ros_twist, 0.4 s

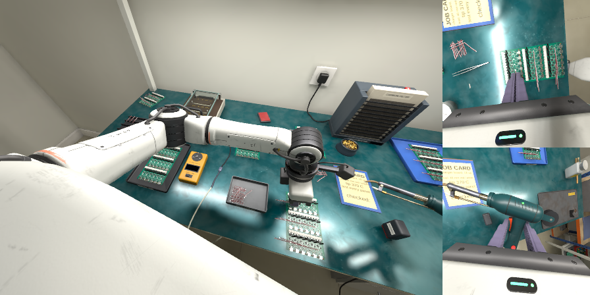R 445 -417 138, 27 -38 -88, -14 -92 36, 43. L 418 -82 23, 5 -24 -97, -97 -22 0, 1. Base. Head 27 50. Camera 139 35 520, 57 29 -76, 45 -89 0

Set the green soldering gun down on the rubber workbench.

right_twist: {linear: {x: 0.008, y: -0.110, z: -0.003}, angular: {x: 0.31, y: 0.00, z: -0.62}}
right_gripper: {position: 0.037}
left_twist: {linear: {x: 0.000, y: 0.000, z: 0.000}, angular: {x: 0.00, y: 0.00, z: 0.00}}
left_gripper: {position: 0.003}
cmd_vel: {linear: {x: 0.000, y: 0.000}, angular: {z: 0.000}}
head: {pan: 0.00, tilt: 0.00}
